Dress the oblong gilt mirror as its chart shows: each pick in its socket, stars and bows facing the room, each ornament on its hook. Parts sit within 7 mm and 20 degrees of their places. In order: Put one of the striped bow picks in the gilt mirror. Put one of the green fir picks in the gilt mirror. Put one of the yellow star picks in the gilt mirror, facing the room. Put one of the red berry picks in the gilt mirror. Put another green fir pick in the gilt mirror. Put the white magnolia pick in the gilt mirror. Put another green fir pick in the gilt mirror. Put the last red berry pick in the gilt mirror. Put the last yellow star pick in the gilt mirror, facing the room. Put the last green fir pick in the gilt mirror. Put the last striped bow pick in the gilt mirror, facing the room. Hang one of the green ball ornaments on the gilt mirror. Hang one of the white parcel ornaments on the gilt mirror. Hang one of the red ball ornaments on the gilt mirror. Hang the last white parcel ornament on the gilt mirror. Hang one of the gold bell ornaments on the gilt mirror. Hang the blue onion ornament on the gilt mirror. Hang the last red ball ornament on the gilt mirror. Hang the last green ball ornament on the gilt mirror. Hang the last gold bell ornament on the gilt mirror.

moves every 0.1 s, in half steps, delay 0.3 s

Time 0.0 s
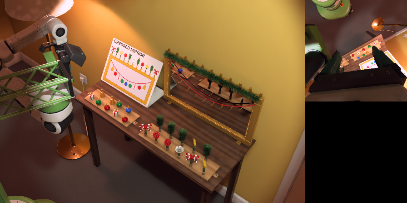C542 R389770612500600500454500589094e320735572

hold
R500498500
R500490500e500490500
R500480500e500480500
R500472500e500472500
R500466500e500466500
R500456500e500460500
R498448499e502456501
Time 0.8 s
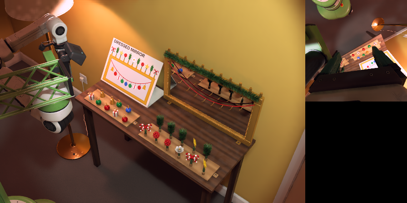C542 R389766612500600500454500589094e320731572

R500450500e500456500
R500454500e500456500
R501458498e500456500
R501454498e500456500
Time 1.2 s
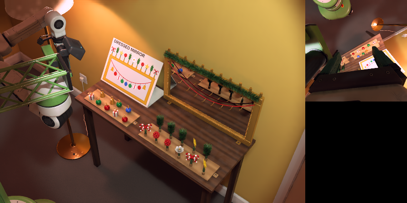C542 R389757612500600500454500589094e320722573

R500458500e500458500
R500458500e500458500
R500456500e500458500
R500458500e500458500
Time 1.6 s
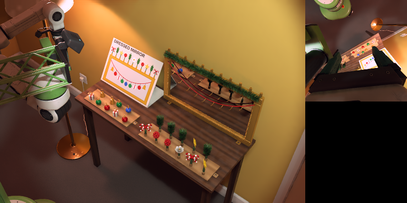C542 R389746612500600500454500589094e320713573

R500460500e500458500
R500458500e500458500
R500458500e500458500
R500458500e500458500
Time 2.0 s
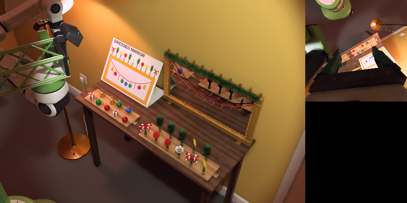C542 R389738612500600500454500589094e320704573

R500456500e500458500
R500458500e500460500
R501462498e500462500
R501462498e500462500
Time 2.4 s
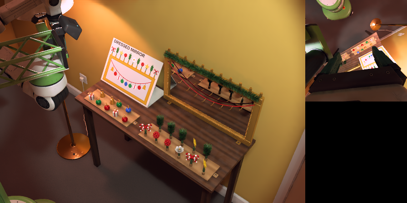C542 R389728612500600500454500589094e320695573

R500462500e498462499
R500460500e500460500
R498460499e498460499
R498458499e500458500
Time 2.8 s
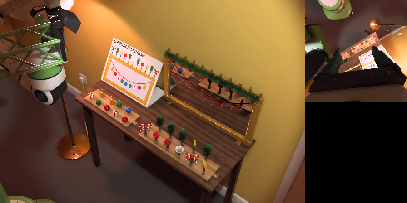C542 R389721612500600500454500589094e320686573

R500456500e500458500
R500460500e500460500
R500462500e500460500
R500468500e497462501
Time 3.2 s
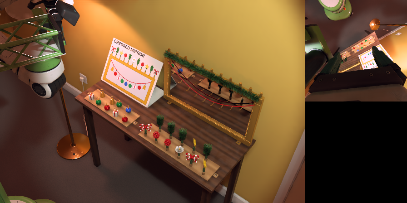C542 R389711612500600500454500589094e320677572

R500476500e497468501
R500486500
hold
R501496498
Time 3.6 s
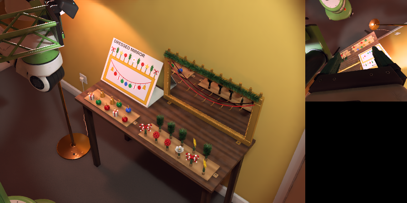C542 R389704612500600500454500589094e320670573

hold
hold
hold
B501498501
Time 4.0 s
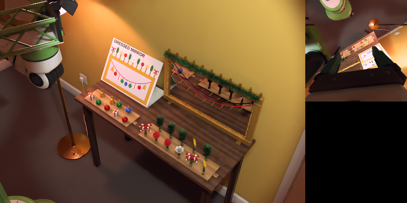C542 R389703612500600500454500589094e320669573

B505492505
B509484509
B513477513
B518470517
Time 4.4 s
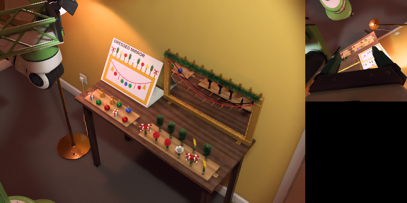C542 R390703611500600500453500588094e321669572

B522464521
B525458525
B529453528
B532449530
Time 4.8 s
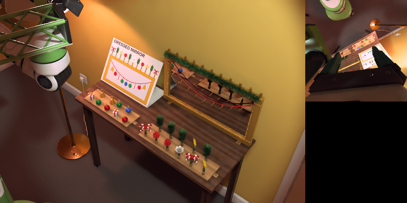C542 R396703607500600500449500586094e330669564

R502500501 B533445532
B534443534
B535442534
B536442533
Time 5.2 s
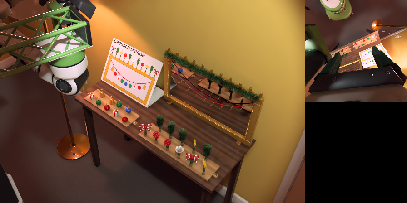C542 R408703600500600500441500581094e346669551

B535444533
B533446532
B531448530
B529452528
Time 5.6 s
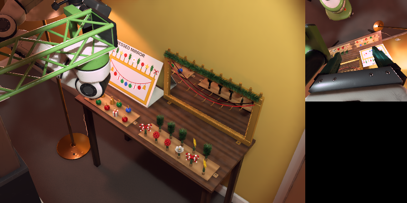C542 R423703594500600500433500574094e366669538

B526458525
B521464521
B517470517
B514477513
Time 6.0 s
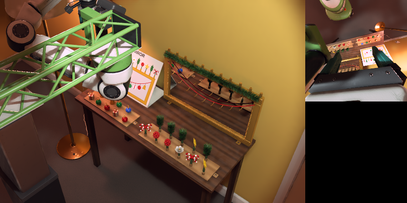C542 R435703590500600500427500568094e384669530

B509485509
B504493504
hold
hold
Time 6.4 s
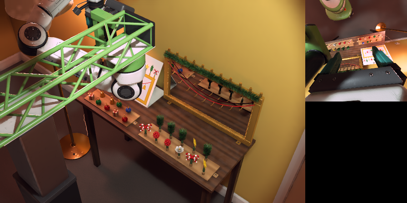C542 R441703588500600500424500565094e392669526

hold
hold
hold
R506534508500506500460
R514572517500514500460e488536526
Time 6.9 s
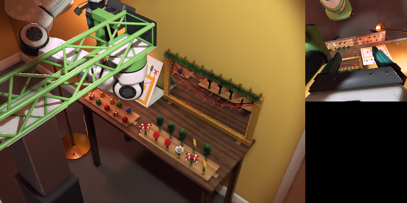C542 R442703588500600500424500565094e393669526

R519600523500518500460e486548536
R524612525500520500460e484556540
R525620526500522500460e488562547
R526622528500524500460e492568552
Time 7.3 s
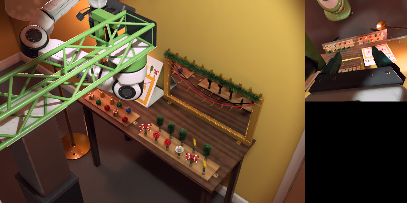C542 R444720591500600500431500572078e391676530

R525620526502524499463e496568548
R528620523502522499500
R534618515500522500500
R543616508501522502500e508566549
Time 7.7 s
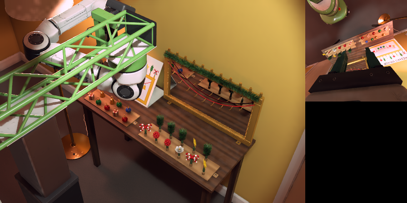C542 R449743597500600500443500582047e389690541

R553612497501522502500e516560552
R562608486500522500500e520564554
R571602476502522499500
R576592466502522499500
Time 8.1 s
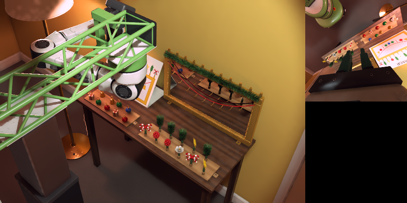C542 R458768599499600500457500590028e391704552

R583582455500522500500
R588574449500522500500
R591566440500524500500e561554571
R593560436500524500500
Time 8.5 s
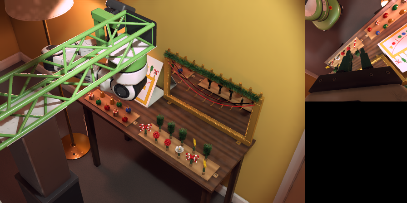C542 R477791590500600500475500597028e398719565

R593558436500522500500
R593556436499522498500
R593556436500522500500
R594558435500522500500
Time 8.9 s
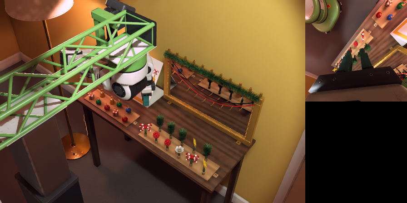C542 R494803579499600500489500599028e413732580

R594558435500522500500
R593558436500522500500
R593558436500522500500
R593558436500522497500
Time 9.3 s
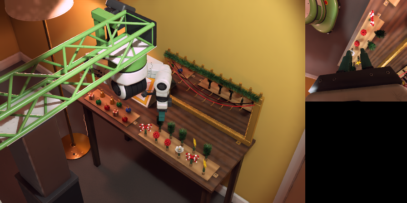C542 R517817563499600500508500600028e437747591

R591560438500522497500
R587564439500522500500
R575568446500518500500
R558572461500512497500
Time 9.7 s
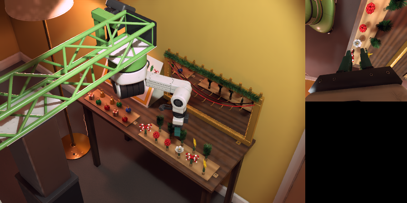C542 R537830550499600500524500597028e463761592

R536578477
R519582489
R507584496
R502584499500500500500
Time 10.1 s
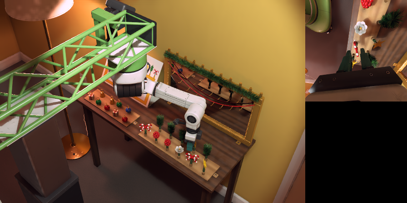C542 R548847542500600500532500595028e478770585

R498576501
R498560501
R500534500
hold
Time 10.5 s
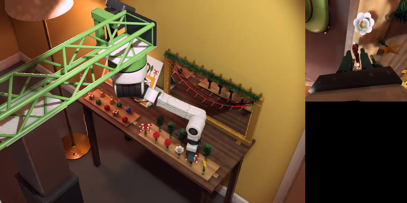C542 R548862542499600500532500595028e480776580

hold
hold
hold
R500498500500500500472
hold
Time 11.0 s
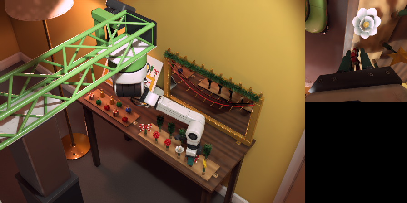C542 R548866542500600500532500595028e480778578

hold
R500500500
hold
hold
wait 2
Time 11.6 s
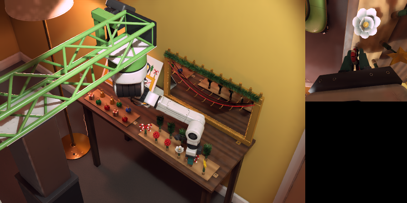C542 R548867542500600500532500595013e480778578

R500492500
R500460500
R500424500
R500392500e497464537
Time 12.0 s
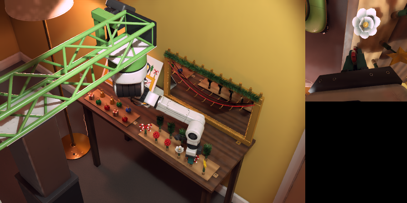C542 R548865542500600500532500595012e480778578

R501374502e504458541
R514370507e516458537
R529372512500502500500e532458531
R551380520500506500500
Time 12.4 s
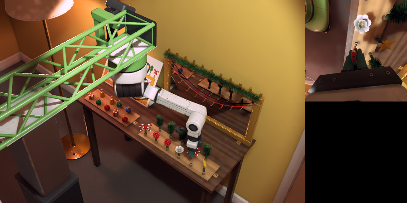C542 R549845542500600500532500595012e479771585

R567390527500510500500
R583400532500514500500
R591406536500514500500
R594408536500514500500
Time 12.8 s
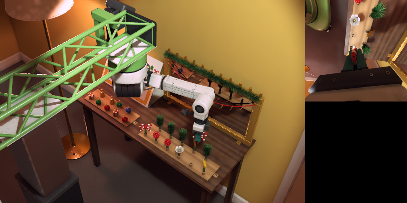C542 R560817547500600500537500593012e489761591

R591408536500512500500e580430511
R592408537500512500500
R592408537502514499500
R591408536500514497500
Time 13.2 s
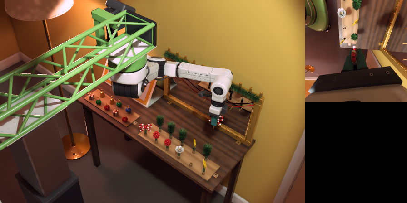C542 R580797555499600500546500589012e506748594

R591408536500512497500
R592412540500512500500
R595416543500514500500e572420473
R598428550502514499500
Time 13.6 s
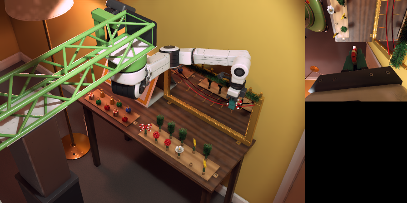C542 R600777563500600500554500584012e522733593

R600446559503512497500
R590476562502510499500
R579500562500510497500
R556524550
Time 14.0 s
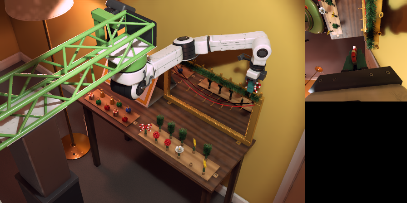C542 R621763574499600499562501578012e538718584

R532546531503502497500
R514544517
hold
hold
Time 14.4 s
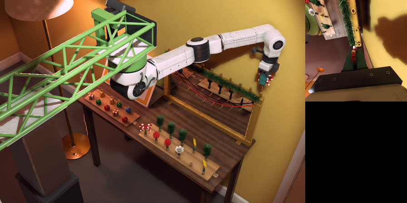C542 R631769582500600499565501576012e548715574

hold
R498504501
R498512501
R498518501
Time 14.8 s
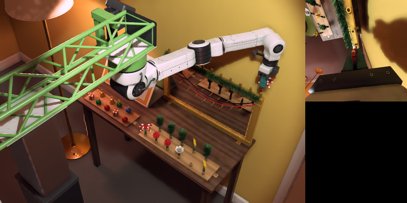C542 R631771583501600500565500576012e549716573

R498524501
R498526501
R498526501
R498522501
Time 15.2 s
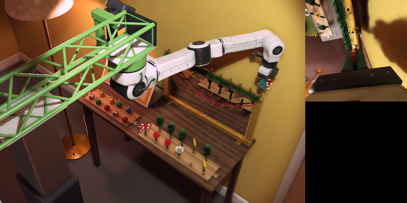C542 R631775583501600500565500576012e549718573

R498514501
hold
hold
hold
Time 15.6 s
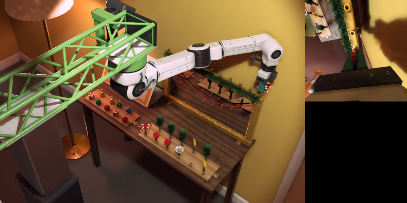C542 R631779583501600500565500576012e549720573

R500500500501500502540
R500500500501500502540
R498500501501502502540
R498500501500502500540
R498500501500500500540
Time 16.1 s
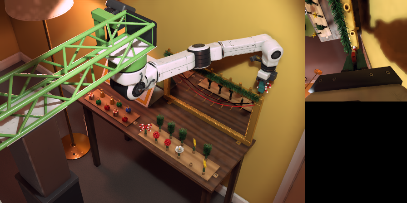C542 R631779583500600500565500576012e549720572

R500498500500500500537
R500498497
hold
hold
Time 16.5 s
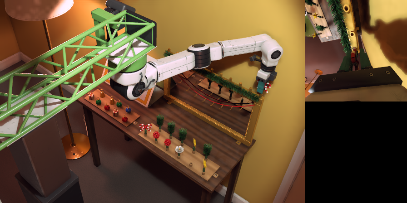C542 R631779583500600499566500576039e549720572

hold
R486492512
R460482534e459496548
R439478542
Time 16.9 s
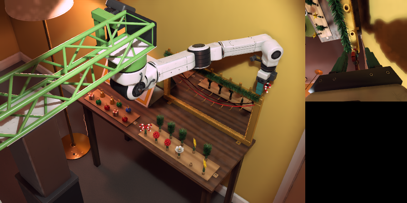C542 R631779583500600499566500575053e549720572

R427478525
R420488489500500500500
R414498452
R411514426e429536543
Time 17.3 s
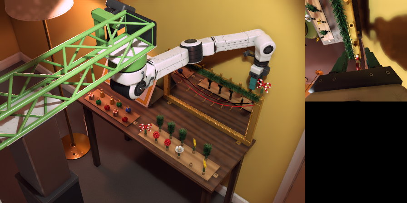C542 R620775589501600500566500575053e537721585

R410530416e435538532
R411552421
R420574429
R430592439
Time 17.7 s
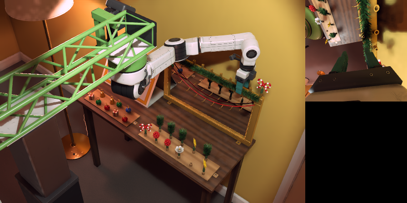C542 R599779574501600501566499576053e521729595

R437604448500500503500
R443608454e457566490
R447610456e459564485
R449612459e459562483
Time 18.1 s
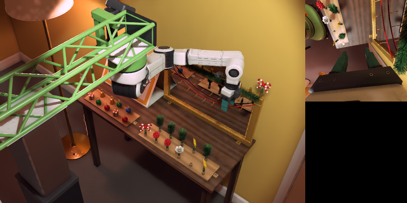C542 R584799562500600501565499576053e509743595

R452616462e461562478
R457610468e464556476
R466600476e472548477
R479590484e482540476
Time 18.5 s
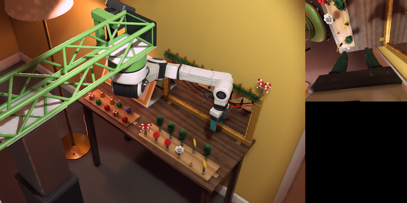C542 R575821555500600500566500576053e501757592

R488588489e491536474
R493588495e496534474
R499590498e501532473
R500584500
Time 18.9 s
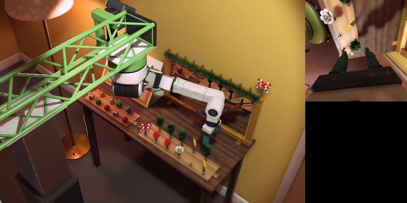C542 R569844551500600500566500576053e496766586

R500570500
R499550498
R500524500
hold
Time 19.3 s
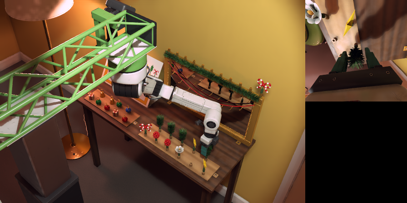C542 R569860551500600500566500575053e497773580

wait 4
R500498500
hold
hold
R500500500500500500476
